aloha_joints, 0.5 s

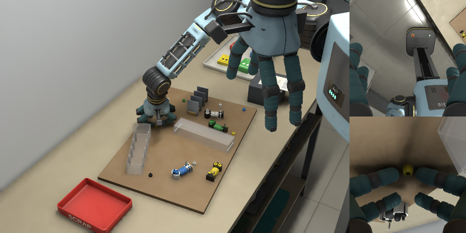R joints 77 67 -119 76 76 -56 31, 417 -538 11, -5 -29 -96, 98 -18 0, 17, tips 18 -17 109, 19 16 109, -19 16 109, -19 -16 109. L joints 155 10 -146 46 -24 115 -72, 463 197 634, 0 0 -100, 0 -100 0, 112, tips 19 66 131, 19 -66 131, -19 -66 131, -19 66 131. Torso joints 776. Base. Camera 766 705 1040, -25 -75 -61, -95 32 0
[2.713, 0.173, -2.555, 0.809, -0.412, 2.013, -1.261, 1.00, 0.019, 0.066, 0.131, 0.019, -0.066, 0.131, -0.019, -0.066, 0.131, -0.019, 0.066, 0.131, 1.338, 1.169, -2.072, 1.323, 1.327, -0.980, 0.536, 0.15, 0.018, -0.017, 0.109, 0.019, 0.016, 0.109, -0.019, 0.016, 0.109, -0.019, -0.016, 0.109, 0.776, 0.000, 0.000, 0.000]

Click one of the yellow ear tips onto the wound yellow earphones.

[2.707, 0.169, -2.555, 0.800, -0.412, 2.016, -1.262, 1.00, 0.019, 0.066, 0.131, 0.019, -0.066, 0.131, -0.019, -0.066, 0.131, -0.019, 0.066, 0.131, 1.334, 1.164, -2.072, 1.315, 1.330, -0.975, 0.533, 0.07, 0.018, -0.012, 0.110, 0.019, 0.012, 0.110, -0.019, 0.011, 0.110, -0.019, -0.011, 0.110, 0.775, 0.000, 0.000, 0.000]
